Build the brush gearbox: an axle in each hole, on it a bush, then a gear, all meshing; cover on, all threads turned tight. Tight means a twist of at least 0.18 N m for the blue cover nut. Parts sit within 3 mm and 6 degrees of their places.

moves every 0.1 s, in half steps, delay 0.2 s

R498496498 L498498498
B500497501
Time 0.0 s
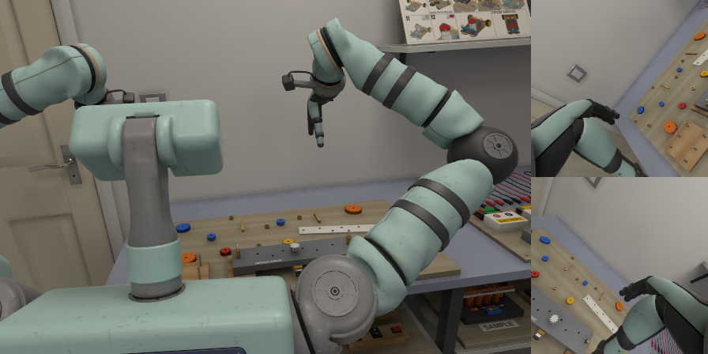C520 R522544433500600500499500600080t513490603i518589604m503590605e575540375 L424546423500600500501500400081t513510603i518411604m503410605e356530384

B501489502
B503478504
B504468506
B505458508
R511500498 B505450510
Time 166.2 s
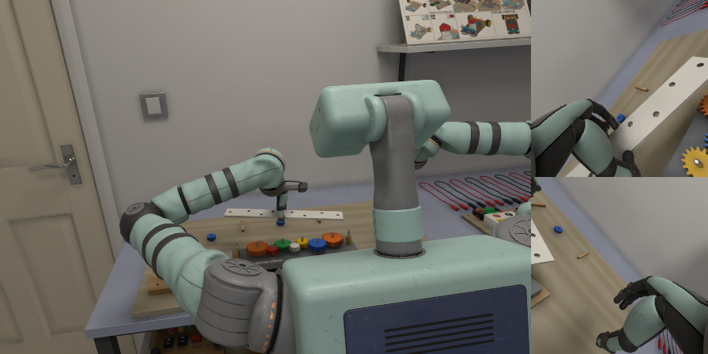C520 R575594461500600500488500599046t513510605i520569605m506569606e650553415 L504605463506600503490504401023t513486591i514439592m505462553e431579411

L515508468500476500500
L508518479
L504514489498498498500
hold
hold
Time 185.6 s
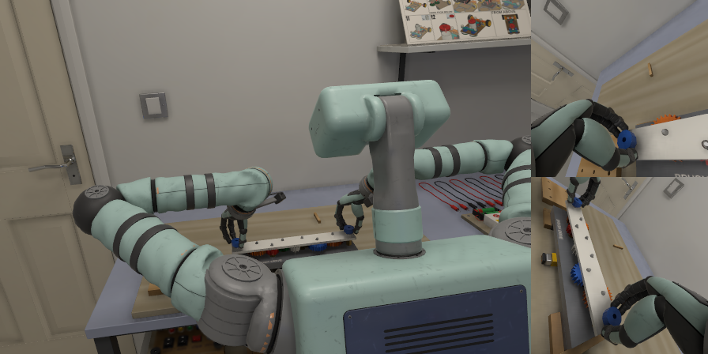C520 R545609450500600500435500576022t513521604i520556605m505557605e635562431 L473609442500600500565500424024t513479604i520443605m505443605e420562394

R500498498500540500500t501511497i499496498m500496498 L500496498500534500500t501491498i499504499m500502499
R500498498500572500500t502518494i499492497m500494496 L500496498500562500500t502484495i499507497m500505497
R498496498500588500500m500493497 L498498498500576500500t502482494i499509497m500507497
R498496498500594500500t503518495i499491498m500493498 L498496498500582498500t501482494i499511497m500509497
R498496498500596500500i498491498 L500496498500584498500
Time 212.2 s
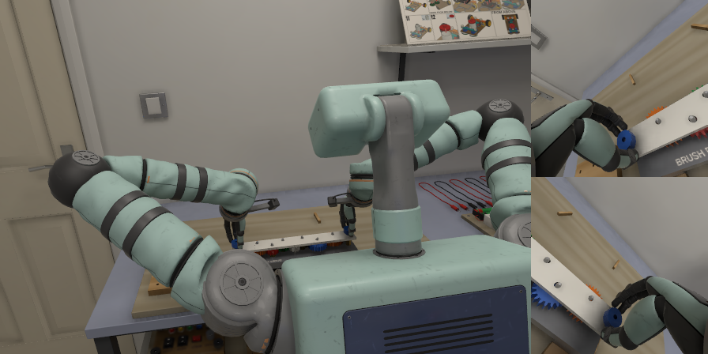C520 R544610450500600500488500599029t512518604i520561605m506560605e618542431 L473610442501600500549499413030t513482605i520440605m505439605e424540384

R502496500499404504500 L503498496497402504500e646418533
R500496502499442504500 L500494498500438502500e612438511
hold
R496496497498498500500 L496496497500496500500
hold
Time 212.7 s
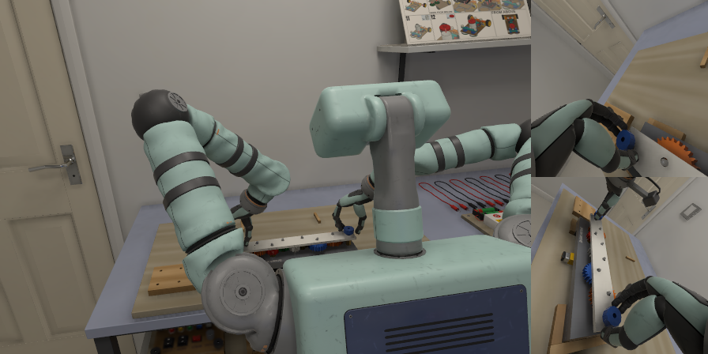C520 R545610451500600501417499556029t512518604i520561605m506560605e636550426 L474610442500600500598500480030t513482604i520440605m505439605e454521395

R498498500
hold
hold
R501498496500502500500t500504500i500495500m500496500 L501498496500502500500t500496500i500505500m500505500
hold
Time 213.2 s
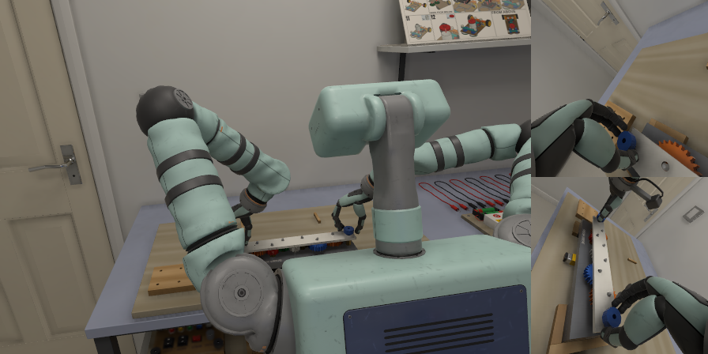C520 R544610451500600500417500555029t512518604i520561605m506560605e636551426 L473610442500600500598500482030t513482604i520440605m505439605e455521395

R498498498500502500500t500504500i500495500m500496500 L498498498500504500500t500496500i500505500m500505500
R500498498500510500500t500503500i500499500m500496500 L500498498500510500500t500497500i500501500m500504500
R500498498500546500500t500503500i500501500 L501498496500542500500t500497501m500500499e434538500
R500498498500582500500t500501500i500498500m500499500 L501498496500576500500t500497499i500503499m500502499e379576493
R496498497500602498500t501508498i499494498m500497498 L496498499500592498500t500491497i499507498m500507497
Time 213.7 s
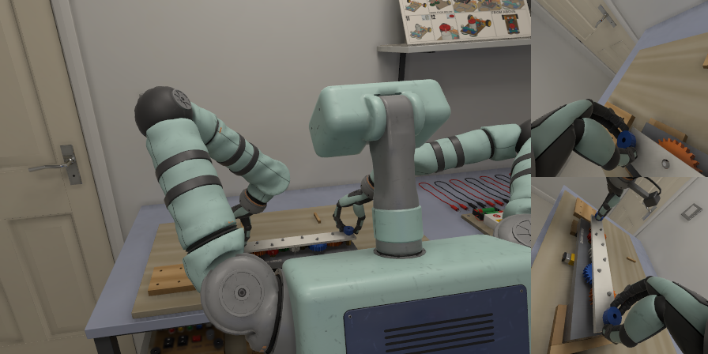C520 R545610450500600500419500558021t513522604i520556605m506556605e636550426 L473610442500600500597500478022t513478604i520444606m505444606e454521394

R496498497500608498500t502515495i499490497m499493497 L496498499500598498500t501485494i498511497m500510496
R498496498502608500500t504518494m499493497 L500496498502600500500t501483494m500508497
R500496498502608500500i499491498m500493498 L500496498502600500500t501482495i499508498m500508498
R500496498500610498500 L500496498500600498500t501483495
R500496500500610498500 L500496498500602498500m500508497
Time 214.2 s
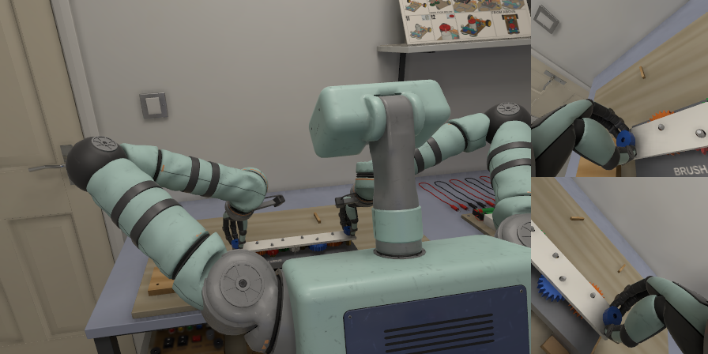C520 R545610450499600499496500600017t511524604i520555605m505554604e617542431 L474610442500600500549500413018t514476604i520446605m505445605e425540385

R500496500500608498500t505518494 L500498498500602498500
R500496500500608500500 L502498498500600500500
R500496500500610500500 L502496498500600500500
R502496500500610500500t504514496i499494498m499495498 L502496500500600498500t500488496i499507498m499507497
R502496500500608500500t502505499i500498499m500498499 L502496500498600498500t500496499i500502499m500503499
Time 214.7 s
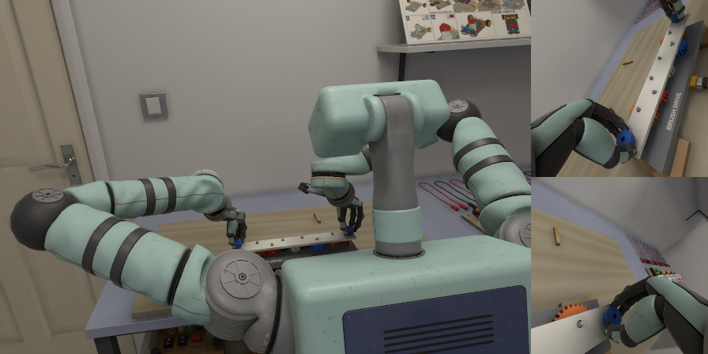C520 R544610450499600500584500555017t510524604i520554605m506553605e594541433 L473610441499600500457499410018t514475604i520445605m506445605e412553369

R502496500498592500500t500499500i500501500m500501500 L502496500500586498500t500501500i500499500m500499500
R502496500498518502500t500499500i500501500e499514506 L504496499500518498500t500502500i500499500e504496511
R502496500500436502500t501498500i500502500m500502500 L505496497500442500500t499502500i500499500m500498500
R503496496500398500500t501498500i500503500m500502500 L503496495500406500500t499502500i500498500m500497500
R503496496500392500500t501496500i500504500m500503500 L503496496500400500500t500503500i500496500m500496500
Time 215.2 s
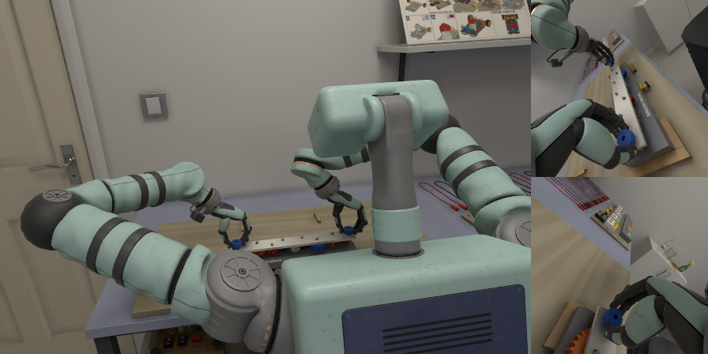C520 R544610451500600500599500484021t509522604i521555605m506555605e588546436 L473610442500600500410500457022t515477604i521443605m505444605e413554372

R502498498500394500500t500497500m500503500 L502496500500400500500m500497500
R502498500500394500500t501498500i500503500m500503500 L504496503500400500500
R502498500500392500500t502499500e573500495 L504496501502400500500t499501500i499499500e530462549
R502496498500394502500 L504496499502398500500t499501500
R505496497500394502500i499500500 L502496498502398500500m500501500
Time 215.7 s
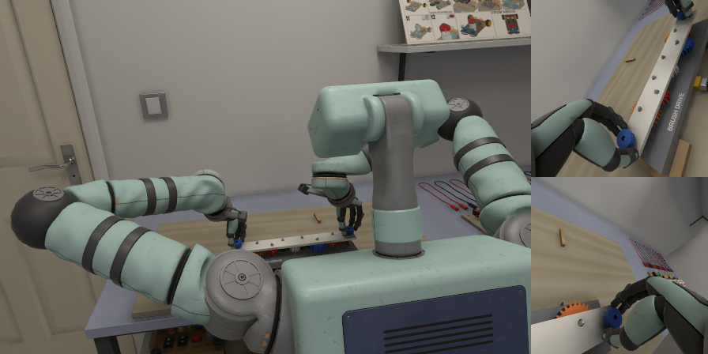C520 R544610450500600500567500575028t510518604i521560605m506559605e598539433 L473610441500600499479499402029t514480604i521439605m505439605e413551371

R503498496500394502500t501502500i499497500m500497500 L502496498500400502500t499498500i500503500m500503500e578436578
R502498498500394500500t501504500i500495500m500495500 L502496500500400502500t499496500i500505500m500505500
R502498498500392500500 L500496500500398502500i500505500m500505500
R502498498498394502500t500503500i500495500m500495500 L501498496498398502500t500497501i500506500m500505500e614434551
R502496500498410502500t500503501m499500500 L503498496498412502500t500499500i500501500m500501500e633422528
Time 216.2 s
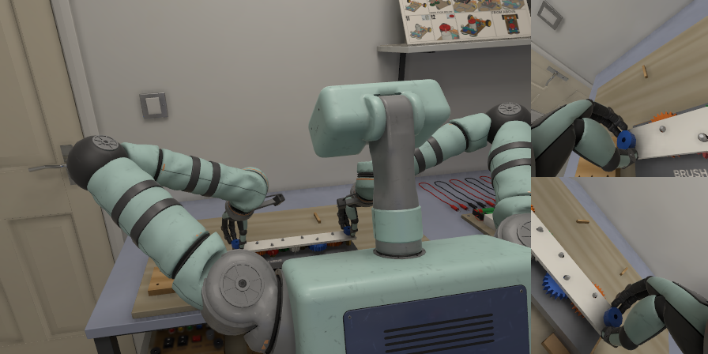C520 R544610450501600500470500595026t512520604i520558605m506558605e623544430 L473610442501600500567500426026t513479604i520441606m505441605e430536388

R502496500499484504500i499500500m500501500 L502496498500484502500t501493498i500503499m500503498e542474505
R500498498500564502500t501504499i499496499m500497499 L501494496500558502500t502486496i499506498m500506497e422550492
R495496497498602500500t501510497i499493498m500493498 L493496494500592500500t502484495i499509497m500509496
R494496499500610500500t501511496i499491498m500492497 L493496496500600498500t501487496
R498496498502610500500t502514496 L498496498500600500500t499484495i498510497m499510497
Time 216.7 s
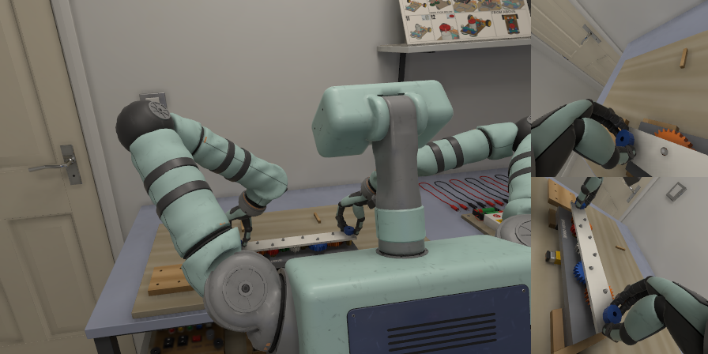C520 R545610450500600500439500579020t513523605i520557606m505556605e631548428 L474610442500600499588500452019t513475604i520444606m505443605e441528393

R500496498500610500500t504516495i499493498 L500496498500600500500
R500494500500610500500t504517495m500494498 L500496498500600500500
R500494500500612498500t504519494i498490497m499492497 L498496498500602500500
R500496500500612498500 L498496498500602498500
R500496500500610500500 L500496498500602498500
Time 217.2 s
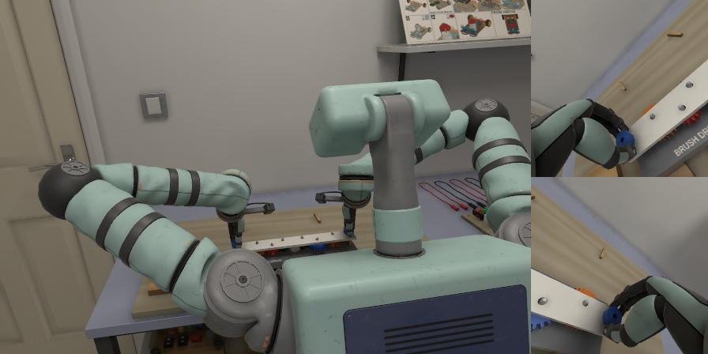C520 R545610450499600500536501593018t511523604i520554605m506553605e607540432 L474610442500600499513499401018t514475604i520446605m505445605e417547377

R500494500500610500500 L500496500500600498500
R502494500500610500500t504515496i499494498m500495498 L500496500500600498500t499488496i499507498m500507497
R502496498498610500500t502505499i500498499m500498499 L500496500500602498500t500496499i500502499m500503499
R502496498498596500500t500499500i500501500m500501500 L502496500500588498500t500501500i500499500m500499500e511500543
R502496500500520500500t500499500i500501500m500501500 L504496501502516498500t500502500i500499500m500499500
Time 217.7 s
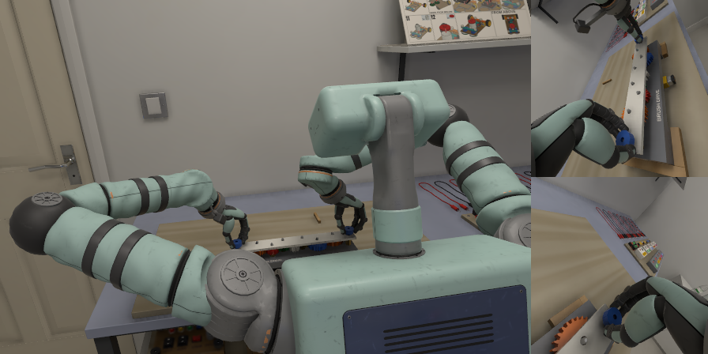C520 R544610450499600500598500517017t510523604i520553605m505552605e590543435 L473610441499600499427499432018t514475604i520445605m505444606e412554369

R502496498500438500500t501498500i500502500m500501500 L502496498500442500500t499502500i500499500m500498500
R501494494500400500500t501498500i500503500m500502500e513472486 L501494494500408500500t499502500i500498500m500497500
R501496496500392500500t501496500i500505500m500505500 L503496496500400500500t500503500i500496500m500496500
R502498500500392500500t502497500 L504496501500400500500i499497500
R502498500500394500500t502499500i500503500m501504500 L504496503502400500500i499498500e519472528
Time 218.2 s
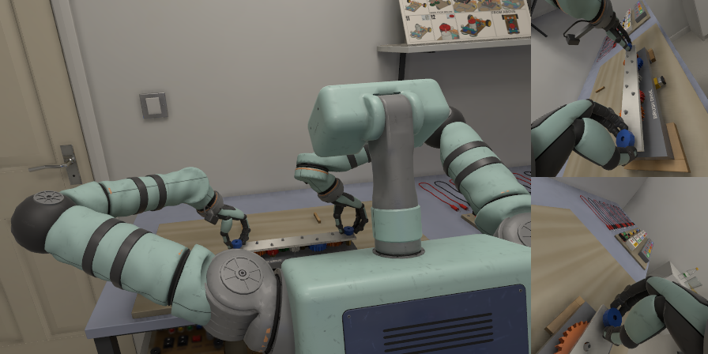C520 R544610450500600500598500522023t510520604i520556605m504555605e590542434 L473610441499600499430499429024t514478604i520442605m505441606e412554369

R502498498500394500500 L502496502502398500500t499501500
R504496499500394502500 L502494500502398500500t499501500i501500500
R502496498500394502500 L502496498502400500500t499501500
R502498498500394500500 L502496498500400500500t499501500m501500499e580434576
R502498498500394500500 L502496500500398502500
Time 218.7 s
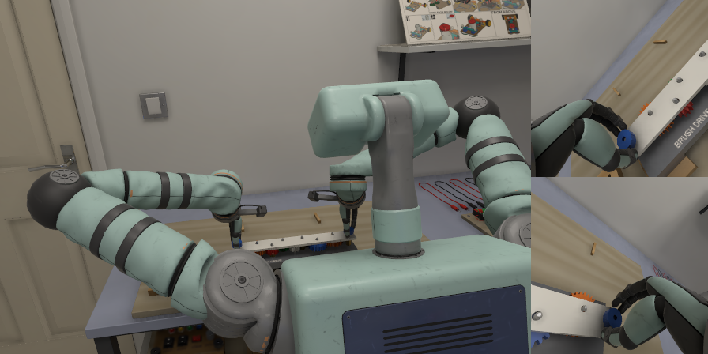C520 R544610450500600500531500595030t512518604i520561605m505561605e607539432 L473610442500600499517499402029t513480604i519439605m505439606e418546377

R502498498498394502500 L502496500500398502500
R504498499498394502500 L502498498498400502500t500501500e612438552
R502496500500402502500 L501498496498406502500e639422529
R500496500499440504500 L501494496500440502500e608442511
R500496500499480504500
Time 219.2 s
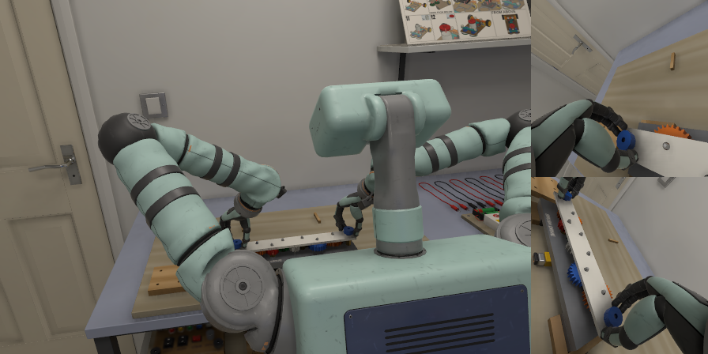C520 R545610450501600500435501576030t512518604i520561605m505561605e632548427 L473610442501600500590499456030t513481604i520439605m506439605e442528394

L496496497500496500500
hold
hold
R502498498498500500500
R502498498t501505500i500495500m500495500 L502498498t500496500i500505500m500504500
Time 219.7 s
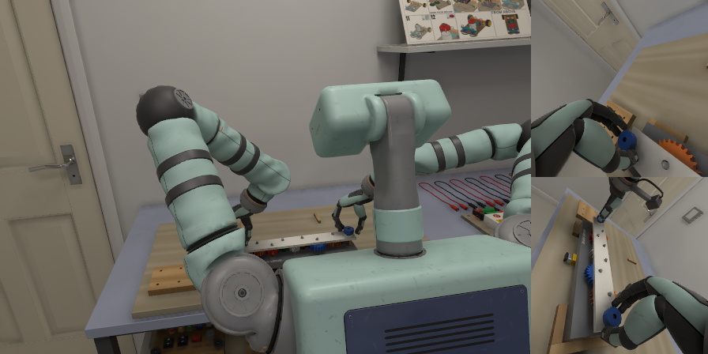C520 R544610450499600501417499555030t512518604i520561605m505561605e636550426 L473610442500600500598500482031t513482604i520439605m506439605e455521395

R498498498500502500500 L500500498500502500500
R498498498500504500500t500505500i500495500m500495500 L498500500500504500500i500506500m500504500
R498498498500504500500t500504500m500495500 L498498500500504500500t500497500i500505500m500504500
R498498498500522498500t500499500i500499500m500498500 L500498498500522500500t500497500m500504500e463522502
R500498498500556498500t501506498i500496499m500498499 L501498496500558500500t500501500i500501500m499500500e407554497
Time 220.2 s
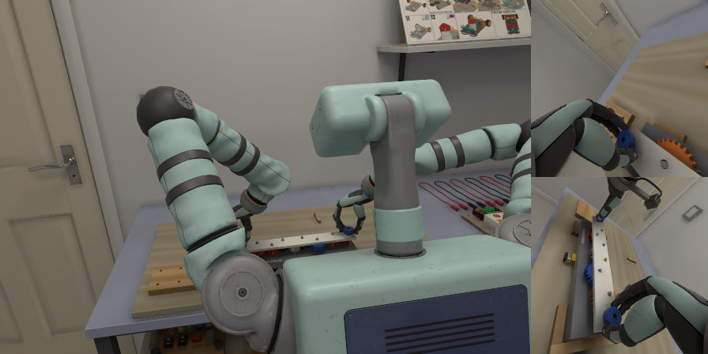C520 R545610450499600500417500556021t513522604i520557605m505556605e636550426 L473610442500600500598500480023t513479604i520444605m506443605e455521395

R498498498500582500500t502513496i499493498m500495497 L498498498500582500500t500495499i499505499m500502499e381574485
R496496497500592500500t502518494i498490497m499492496 L496496497500590498500t501488497i498508498m500506498
R498496498500594500500 L498498498500592498500t501482495i498510497m500508497
R498494498502594498500t503518495 L498498498500594500500
R498494500502596498500 L498496498500596500500t500481494i499511496m499508497
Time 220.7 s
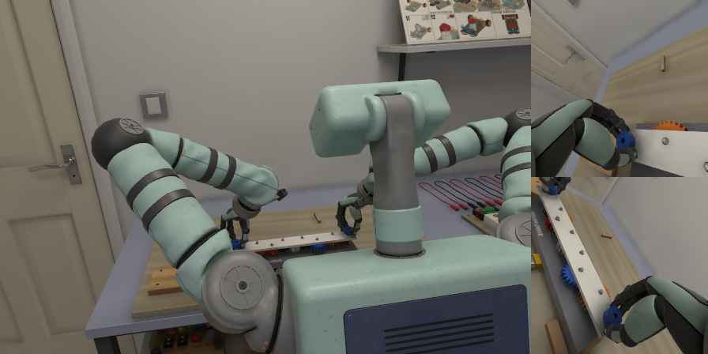C520 R545611450500600499459501591017t511524604i520555605m505553604e627545429 L473610442500600499573500432020t513478604i520446606m505445605e433534390

R498496500500596498500m500494498 L498496498500596498500
R500496500500596500500t504518494 L498498498500596498500
R500496500500594500500 L498498498502596498500m500508497
R500496500500590498500 L498496498502590498500
R500496500500582498500 L498496500500582500500
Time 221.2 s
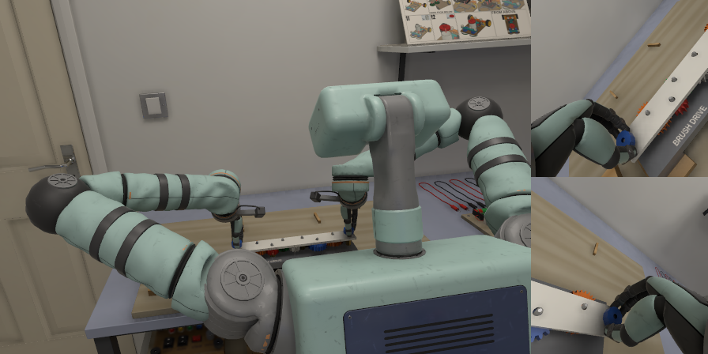C520 R544610450499600500546501589017t510524604i519554605m505553604e603539432 L473610442500600499493499400018t514476604i521447605m505446605e415550373

R500496500500576500500 L500496500500576500500e501504506
R502496500500574500500 L500496500500574498500t499484495m500509497
R502496500498574500500e479528514 L500496500500574498500
R502496500498574500500t506518494 L500498500500574498500
R502496500500558500500 L502496500500558498500
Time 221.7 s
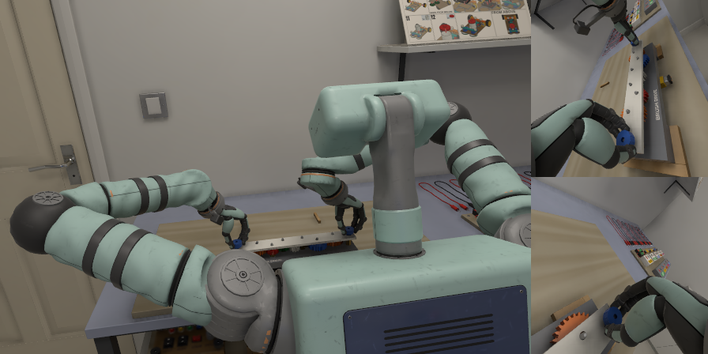C520 R544610450500600501595500532017t510524604i519554605m505553605e590542434 L473610442499600500425500434018t514475604i521446606m505445605e412554369

R502496498500528502500 L502496498500528500500
hold
hold
Rt508518494m500493497
Rt504509498i500496499m500496499 L502496500t500492497i498506498m500505498
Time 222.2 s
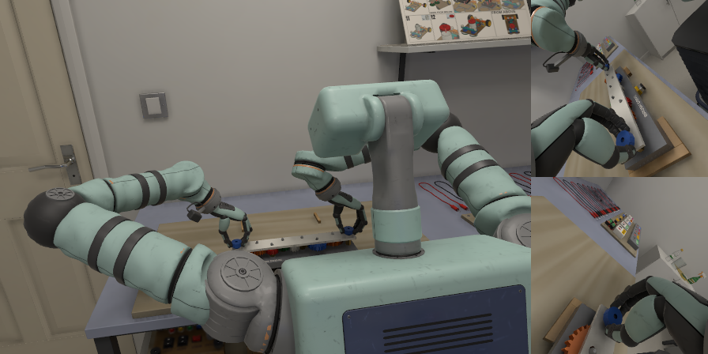C520 R544610450500600500600500492017t509524604i519554605m505554605e588546436 L473610442500600501405500469018t513475604i521446605m506445605e413555375

R504494499500498500500t499500500i500499500m500499500 L504496503498498500500t501500500i500501500m500501500
R504494499500478500500t500499500i500501500m500501500 L504496503498478500500t500501500i500499500m500499500
R502496500498444500500t500499500i499502500m500502500 L504496503500444500500t500501500i500498500m500498500
R502496498498422500500t501499500i500503500m500503500 L504496501500422500500t499501500i500498500m500497500e496486471
R503496496500414502500t500498500i500503500m500503500 L505496497500414500500t499502500i500498500m500497500
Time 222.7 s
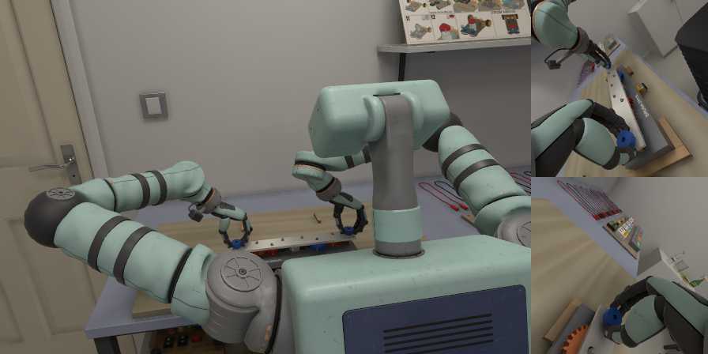C520 R544610450500600501600500499020t509522604i520555605m505554605e589545436 L473610442500600500407500462021t514478604i521445606m506444605e413555374

R502496498500412502500t500496500i500504500m500504500 L505496497500412500500t500504500i499494500m500497500
R502498498500412500500i500502500 L504496499500412500500i499496500
R502498498500434500500t503506500i500496500m501495500 L502496500502432500500t500495500i499506500m500505500
R502498498500472500500t503506500m501495500 Lt500495500i499507500
Rt503506500m500495500 Lt500495500i499507499
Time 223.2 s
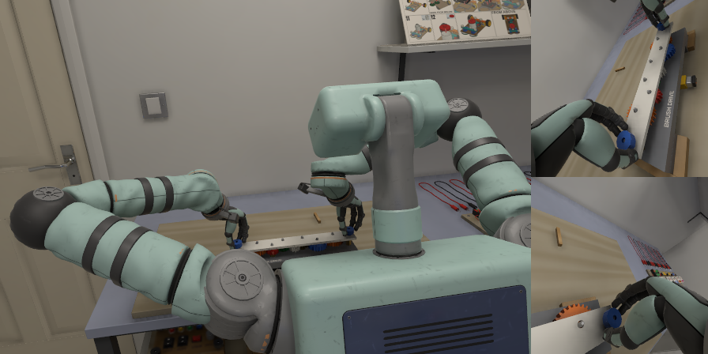C520 R544610450500600500570500571028t509519604i519560605m505559605e597539433 L473610442500600499461499408029t513481604i521440606m506440605e413551369

R500496498500504500500t502502500i501500500m500500499 Lt500497499i500502499m499501499
Rt502509498i500497499m500497499 L502496500500502500500t501491497i499504498m499503498
R502498498500504502500t503515495i499494498m500494497 L502496500500504500500t501484495i499508497m499506497
R502498498500512502500t503519494i499492498m499492497 L500496498500512500500t501480494i499509497m500508497
R502496500500526500500t503518494i499492498m499492497 L500496498500526500500t501479493i499509497
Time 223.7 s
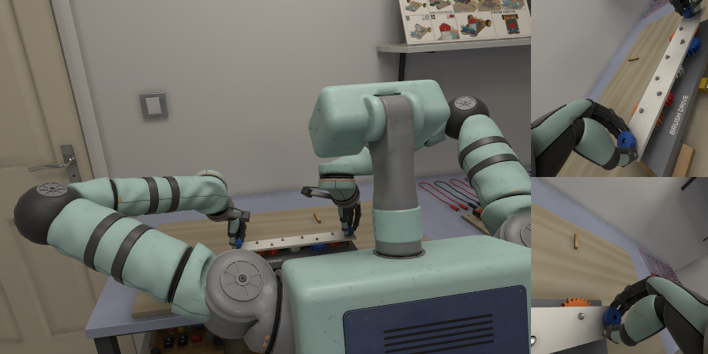C520 R544610450500600500562500579020t511523605i520555605m505555605e599539432 L473610442500600500473500404020t513478604i520446605m505445605e413551370

R502496500500538500500t503519493i499491497m499491496 L502496500500538500500i498510497m500508497
R502496498500546500500t505520493m500492497e476512507 L502496500500546500500
R502498498500538500500 L502496500500538500500
L502494500502518498500
R502496498
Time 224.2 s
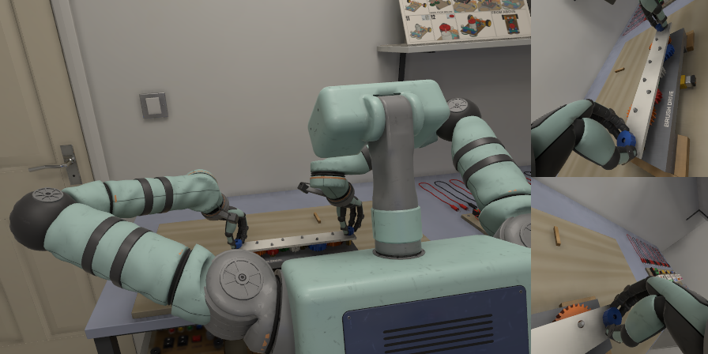C520 R544610450500600500580500559016t509525604i520554605m505554604e594540433 L473610442500600500449500414018t514476604i520447605m505446604e412553369

R502496498500502500500
hold
Rt509519493m499491496
hold
Lt498480493
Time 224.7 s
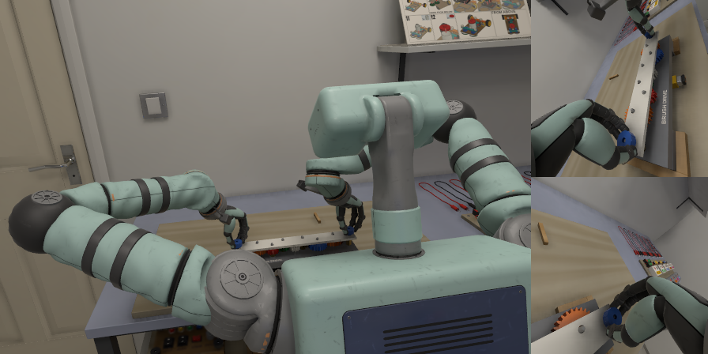C520 R544610450500600500585500553016t508525604i521554605m506554605e593540433 L473610442500600501442501418018t514476604i520447605m505446604e412553368

R502496500
hold
hold
hold
hold
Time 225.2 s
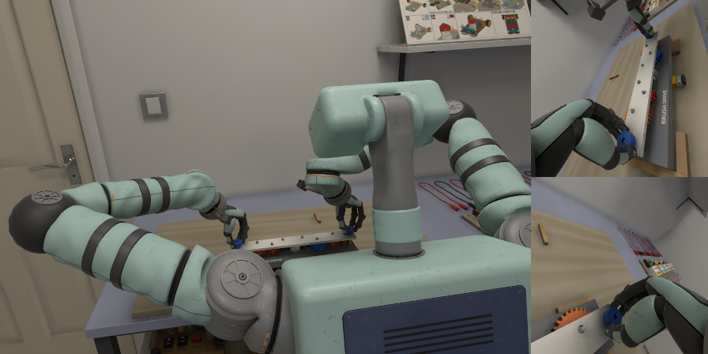C520 R544610450500600500585500553016t509525604i521554605m505554604e593540433 L473610442500600501442501418018t514476604i520447605m505446604e412553368

R504496499500520500500 L502496498500522502500
R504496499500542500500t509519493 L502496498500542502500
R502496498500550500500 L502496500500548500500
R502496498500546500500 L502496500500546498500
R502496498500530500500 L502496500500530500500
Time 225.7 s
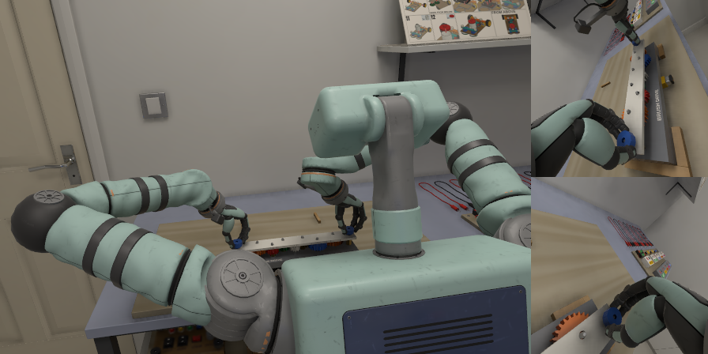C520 R544610450500600500594500535016t509525604i521554604m505554604e592541434 L473610442500600500427500431018t513476604i520447605m505446605e412553369

hold
Rt510519493i497492497 L502496498500502500500
Lt498480493
R502496498500504500500 L502496498500504500500
R502496498500522500500 L500496498500520500500e505496513
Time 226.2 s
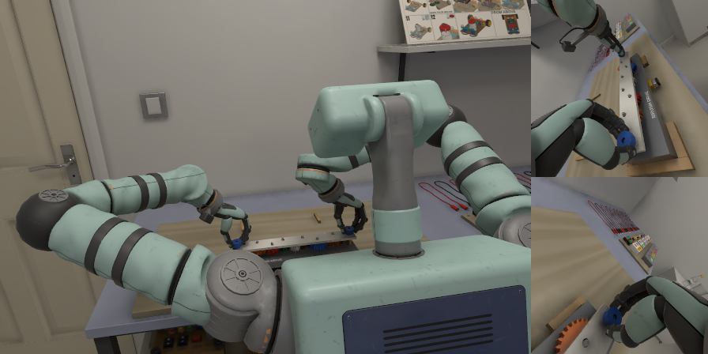C520 R544610450500600500598500519016t509525603i520554604m505554604e589543434 L473610442500600500417500445018t513476604i520447605m505446605e413554372

R502496498500540500500t511520493 L500496500500538500500
R502496500502548500500 L502496500500548500500
R502496498502548500500 L502496498500546500500
R504496499500530500500 L502496498500530500500
Rt514520493
